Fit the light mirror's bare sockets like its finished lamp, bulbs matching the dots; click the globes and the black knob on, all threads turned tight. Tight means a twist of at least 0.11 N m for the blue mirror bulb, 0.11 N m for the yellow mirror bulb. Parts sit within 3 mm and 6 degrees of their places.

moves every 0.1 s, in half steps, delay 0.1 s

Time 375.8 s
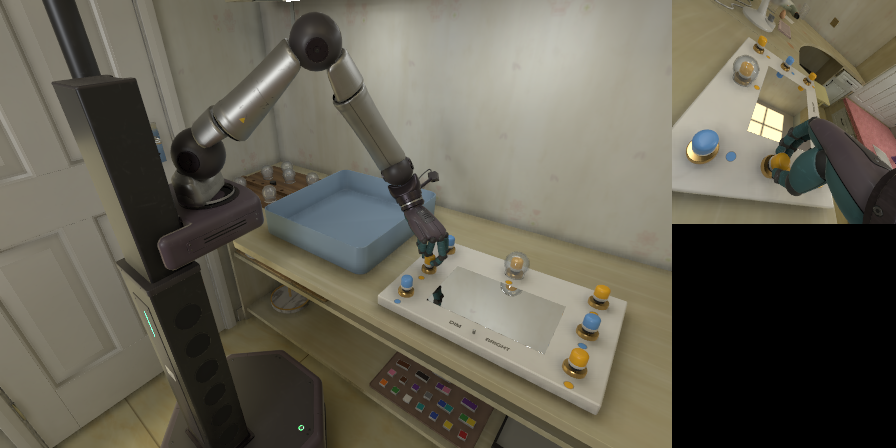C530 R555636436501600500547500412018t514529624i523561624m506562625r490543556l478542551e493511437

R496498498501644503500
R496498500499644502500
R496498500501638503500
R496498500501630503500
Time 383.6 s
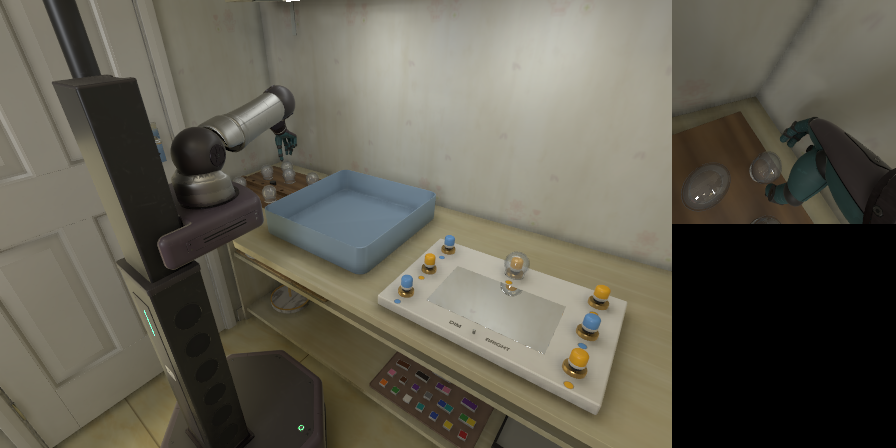C530 R439630632500600500525500597066t515506624i523587626m506587625r490540566l478539559e457553522

hold
hold
hold
R500498496
R503498495
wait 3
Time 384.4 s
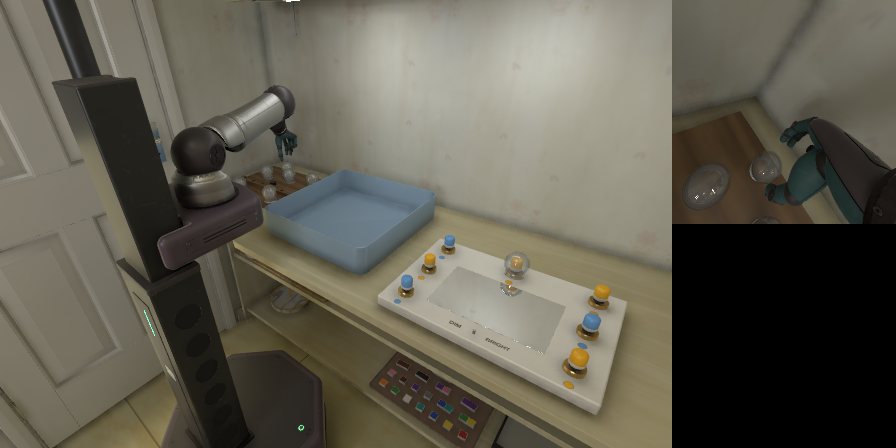C530 R439630632500600500525500597066t515506624i523587626m506587625r490540566l478539559e458553522

R499502497
R499526497
R499552497
R499564497
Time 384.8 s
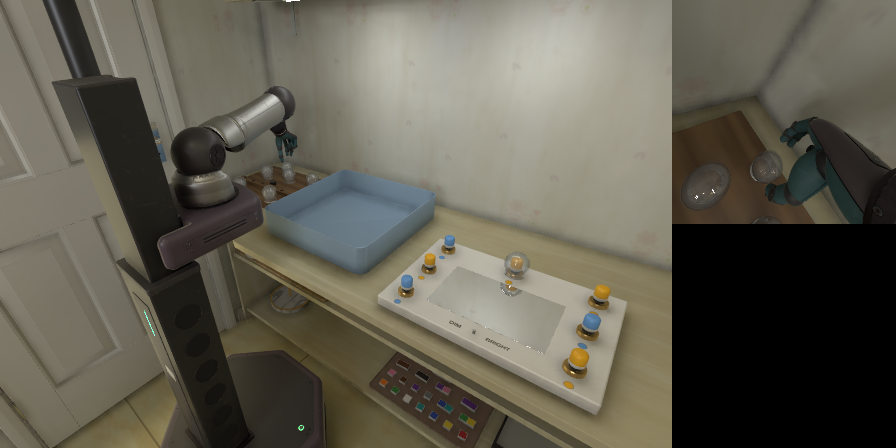C530 R439632632500600500525500597066t515506624i523587626m506587625r490540566l478539559e457554522

R499558497
R499538497
hold
hold
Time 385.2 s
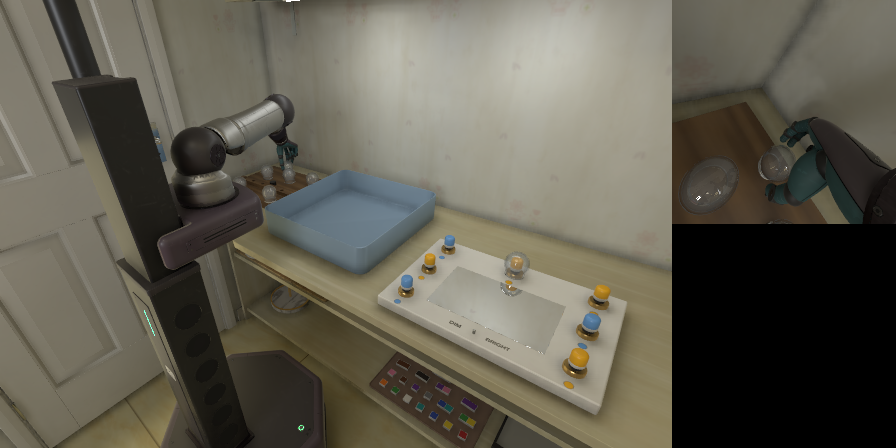C530 R439641632500600500525500597066t515506624i523587626m506587625r490540566l478539559e456559523

hold
hold
Rt500507500i500496499m500495500
hold
Rt500506500i500495500m500495500
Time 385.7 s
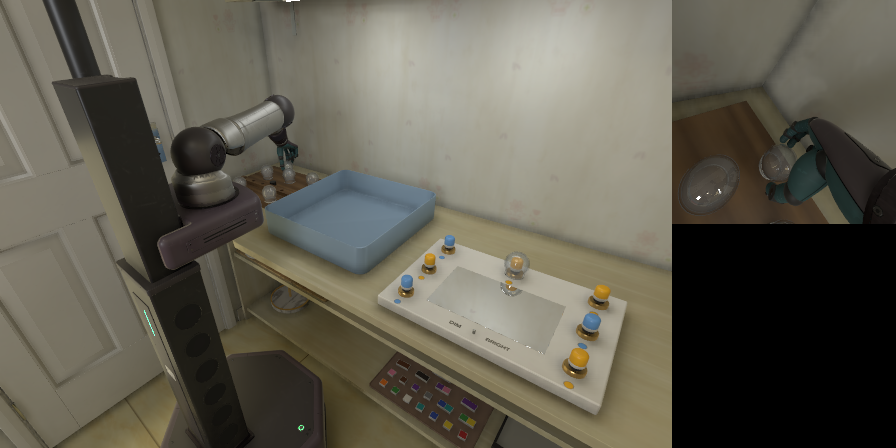C530 R439641632500600500525500597060t515510624i523584625m506585625r490540566l478539559e456560523

Rt500505500i500494500m500495500
Rm500495500
Rt500499500i500495500m501500500
Rt501511499m500496499r500500499l500500499
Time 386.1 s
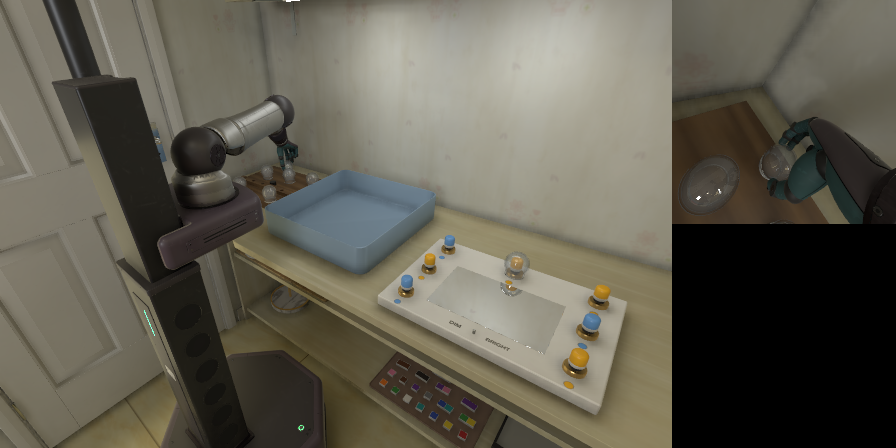C530 R439641632500600500525500597052t515513624i524579625m506580625r490540566l478539559e456560523

Rt502524496i499491499m500490498r500500497l501500498
Rt502533493i499486498m500485497l501501497
Rm500485496r500500497
Rt502532492i499483497m500483496r500500497l501500498e488490505
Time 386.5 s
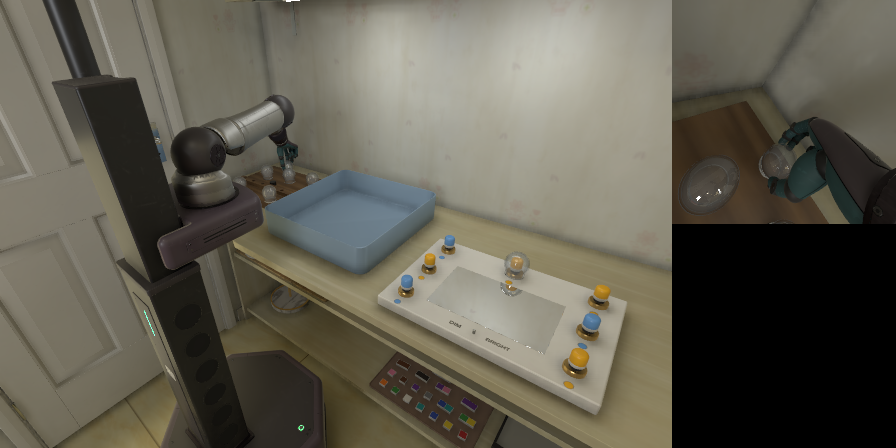C530 R439641632500600500525500597048t515516624i524579625m506579625r490540563l479539557e456560523

Rr500500497l500500498e484482505
Ri498483497r500500497l500500498
R499496497
R502486496r500501497l500501498
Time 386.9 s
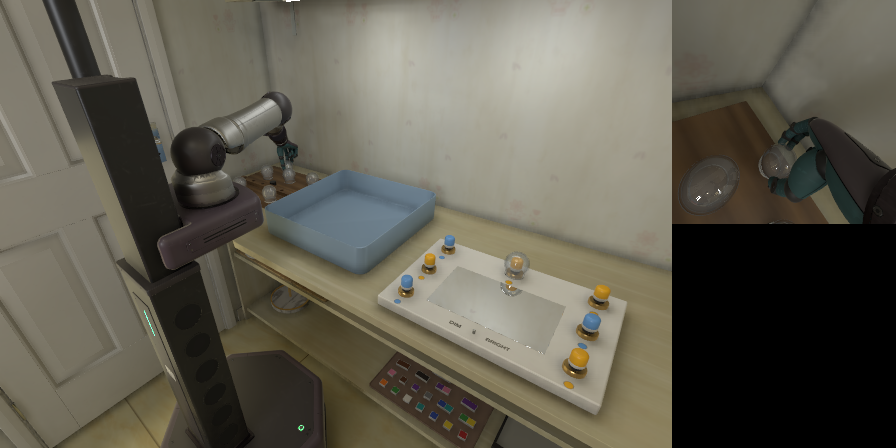C530 R439641632500600500525500597048t515516624i524579625m507579625r490540560l479540554e454557524

R502470496
R505440491
R508410482t503532492r499501498l500501498
R517392461e535408469
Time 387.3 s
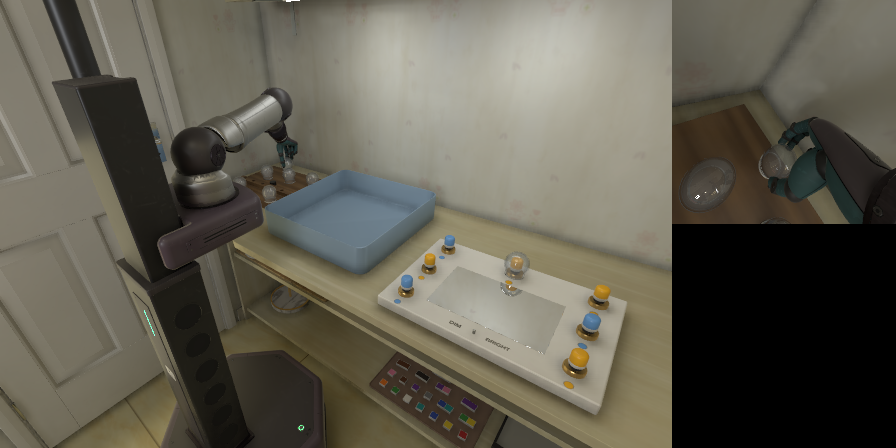C530 R439636632500600500525500597048t515516624i524578625m507579625r490541557l479541552e455555523

R529386436e548384451
R539402409r500502499
R550422388
R556448373
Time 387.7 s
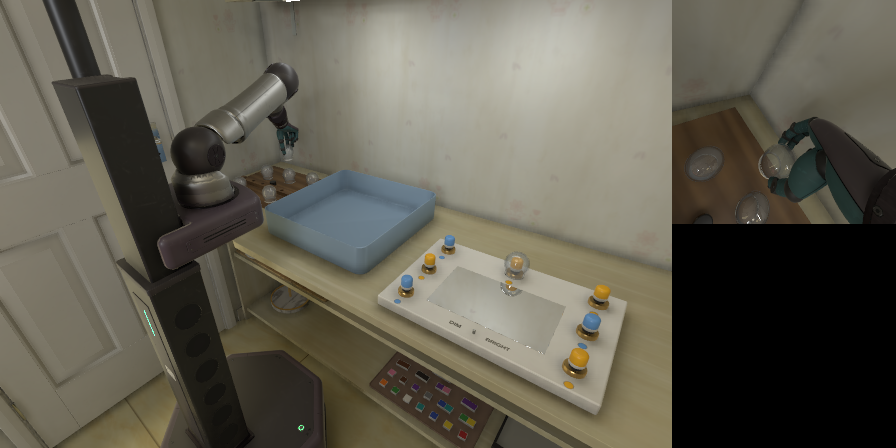C530 R444619622500600501525499597048t515516624i524578625m507579625r490543556l478542551e462538516

R560468366
R560484362
R561492360498498499500
R562498358
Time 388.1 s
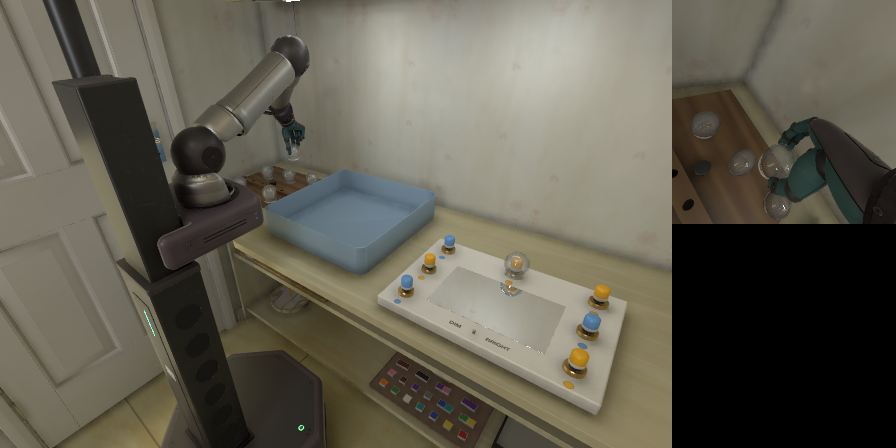C530 R453614602500600501525499597048t515516624i524578625m507579625r490543556l478542551e472522501

R562498358
R561500360
R561500360
R561500360
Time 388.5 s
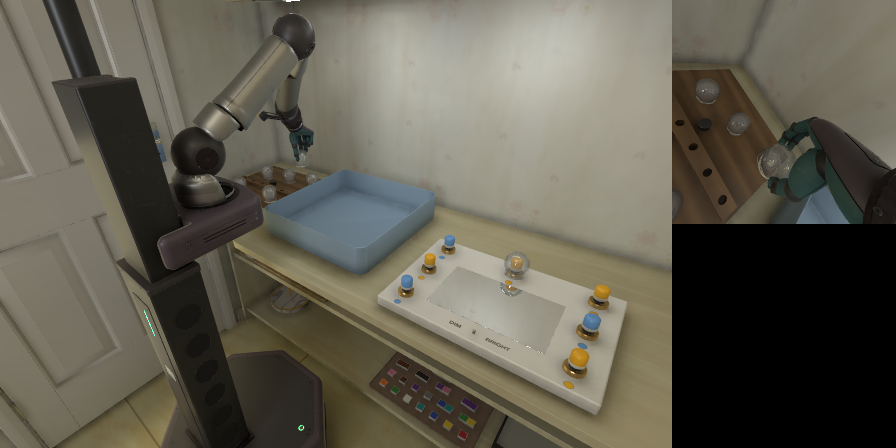C530 R463614580501600501524499597048t515516624i524578625m507579625r490543556l478542551e477510485

R561500360
R561500360
R558500361
R558500361
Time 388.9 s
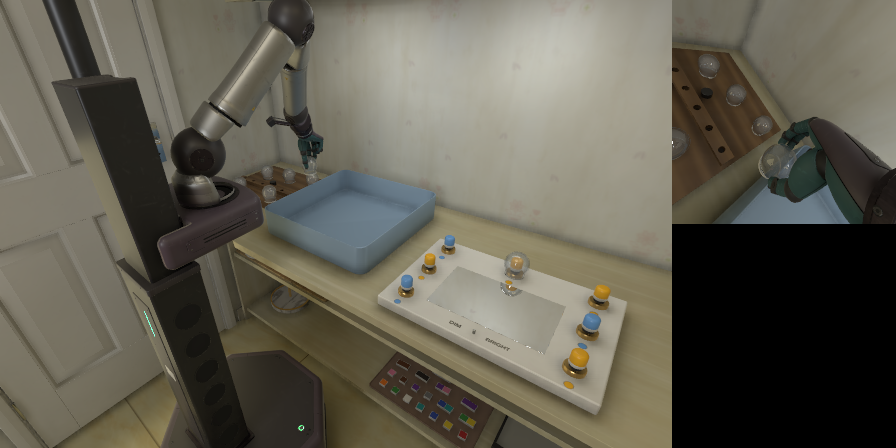C530 R474614555501600501524499597048t515516624i524578625m507579625r490543556l478542551e478500465

R558502361e495470397
R560502362e492474395
R560502362t504532492m499484496e484476400
R558502361e473474408
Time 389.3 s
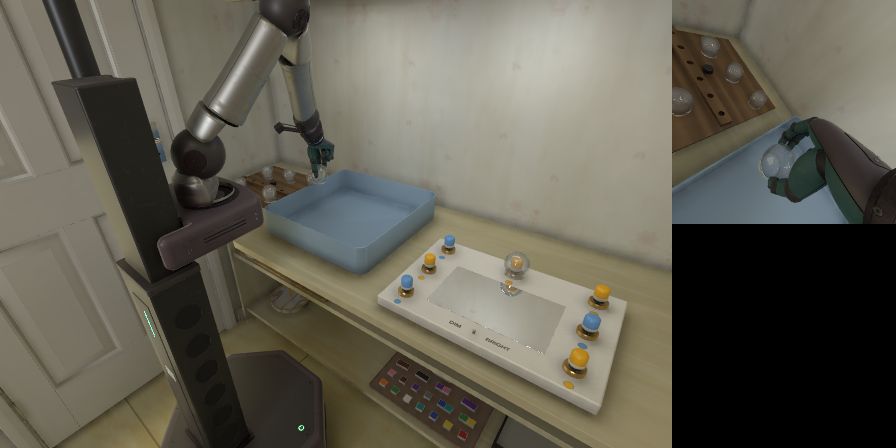C530 R484614534500600500524499597048t515516624i524578625m506579625r490543556l478542551e477495448

R558500361e465472419
R558500361
R560500362
R559500364500498500500
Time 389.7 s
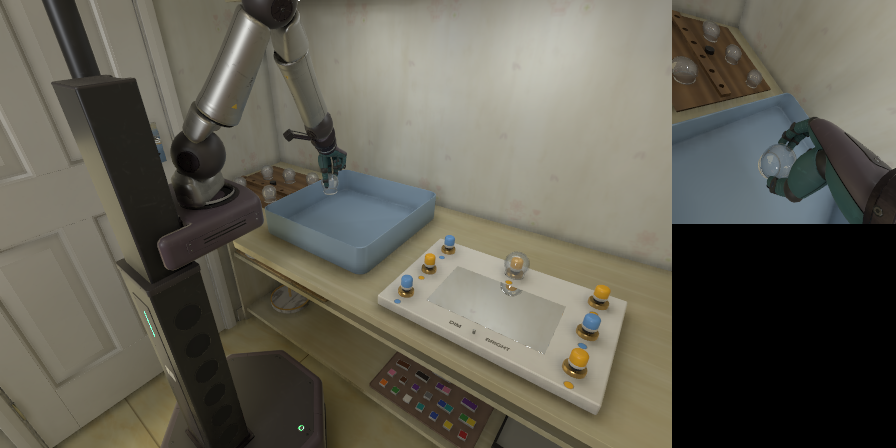C530 R493614514500600500524499597048t517516625i524578625m506578625r490543556l478542551e474492438

R558500363
R558500363
R560500362t501532491i498483497m500485496
R560500362e481494471
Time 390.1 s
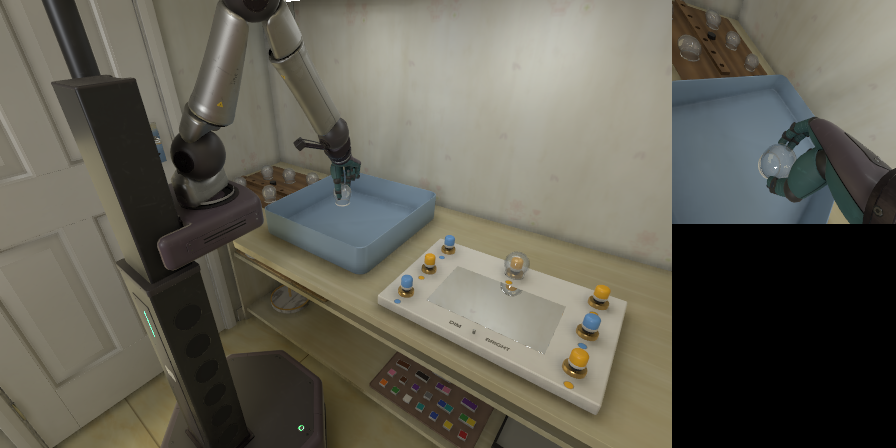C530 R504614490500600501524499597048t517516624i524578625m506578625r490543556l478542551e466489428

R560500362
R559500364
R559500364
R560500362
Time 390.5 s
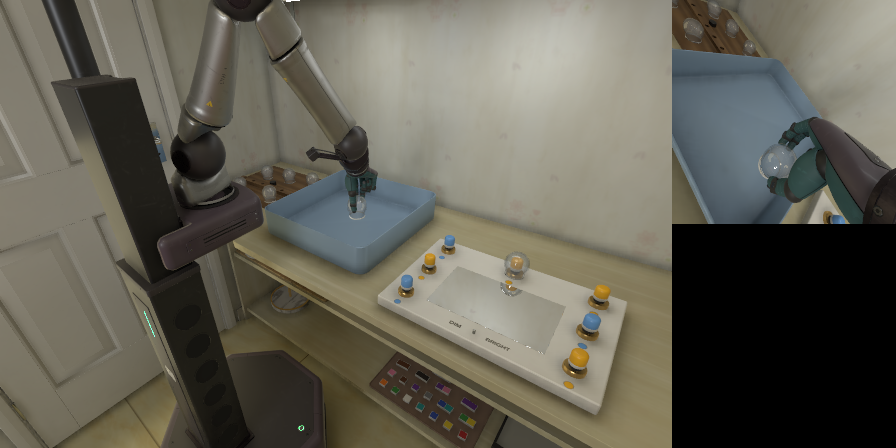C530 R512614471500600501524499597047t516516624i523578625m506578625r490543556l478542551e465489424

R560500362
R558500361
R559500364
R559502364
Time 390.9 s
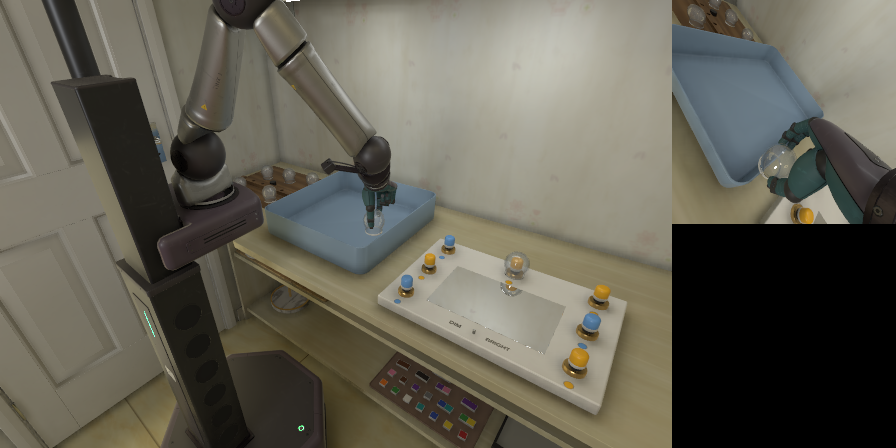C530 R522614449500600501524499597047t516516624i523578625m506578625r490543556l478542551e466492417

R559504364
R558512365t500532492
R555520371
R545530394
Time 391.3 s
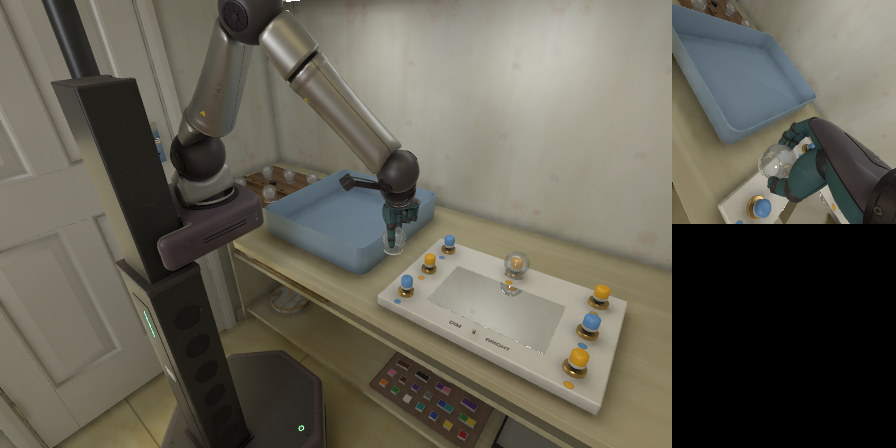C530 R533616425500600501524499597047t515516624i523578625m506578625r490543556l478542551e472499408

R530538425
R516534459
hold
R501510494
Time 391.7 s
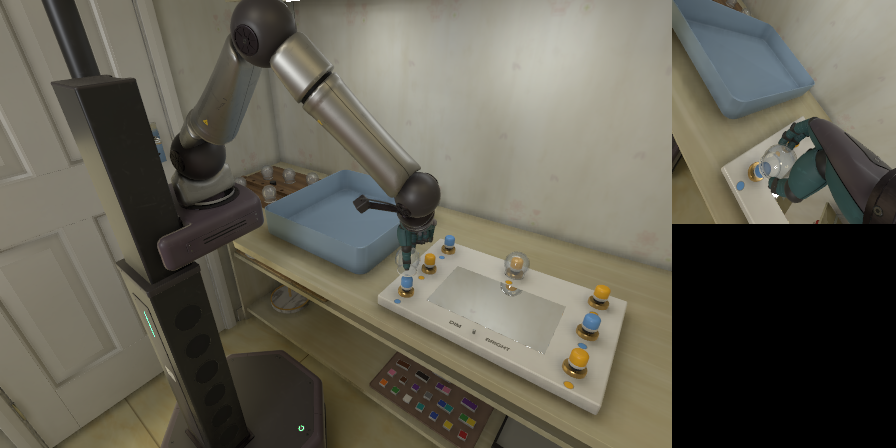C530 R537621416500600501524499597048t514516624i523578625m506578625r490543556l478542551e476506403

hold
hold
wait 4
R497498505
hold
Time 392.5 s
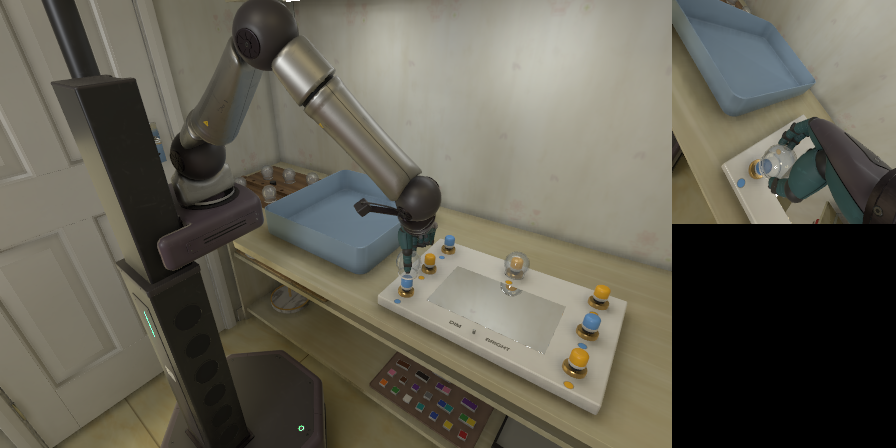C530 R537621415500600500524500597048t514516624i523578625m506578625r490543556l478542551e476506403

hold
hold
Rt503532491m501485496
hold
hold
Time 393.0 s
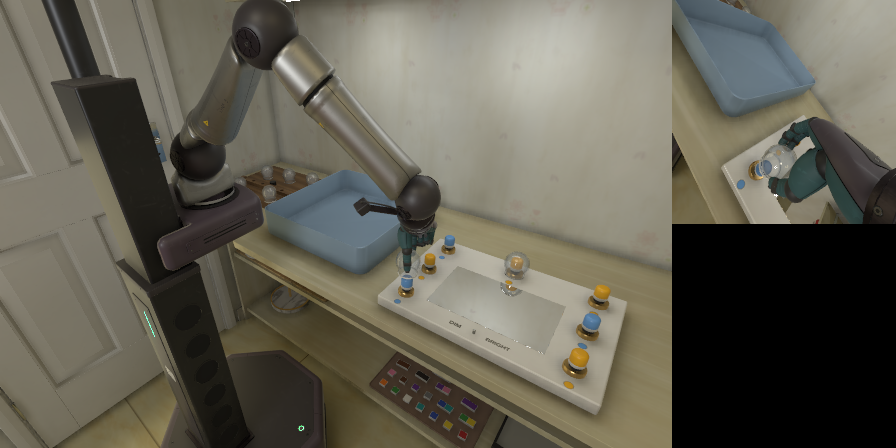C530 R537621416500600500524500597048t514516624i523578625m506578625r490543556l478542551e476506403

R497514501500498500500
R496530500
R497552501
R498562499
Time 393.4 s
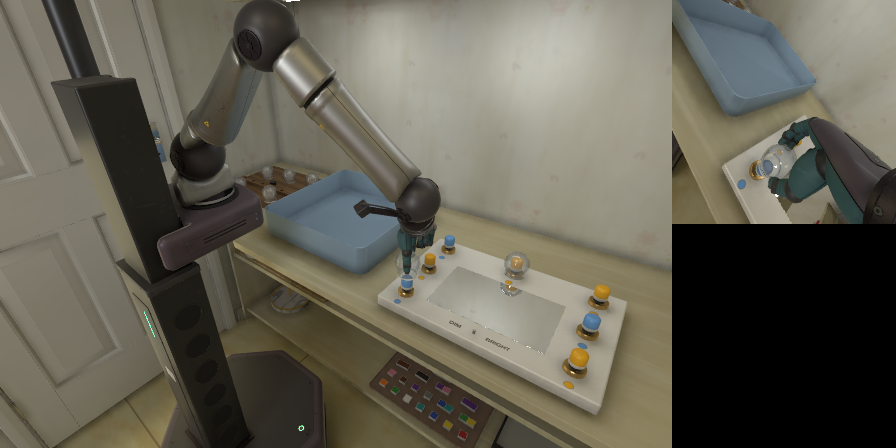C530 R537624416500600501523499597048t515516624i524578625m507579625r490543556l478542551e477508402

R498550499
hold
R497510501
hold
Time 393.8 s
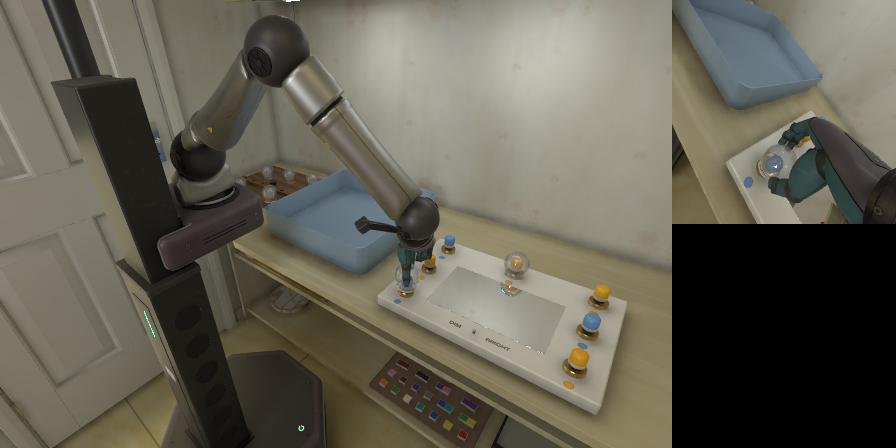C530 R537631415500600501523499597048t515516624i524578625m507579625r490543556l478542551e480512400

hold
hold
R499504502t504532492
R499508502
R499512502
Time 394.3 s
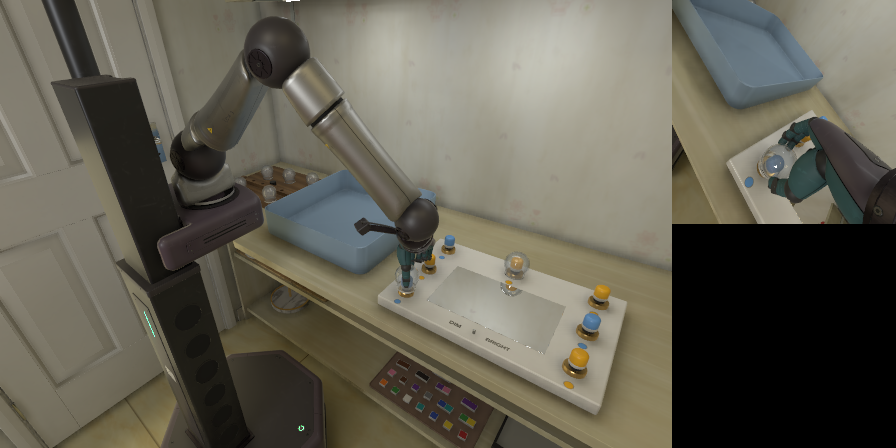C530 R537632416500600500523500597048t515516624i524578625m507579625r490543556l478542551e480512400

R497514501
hold
hold
R497510501499500502500
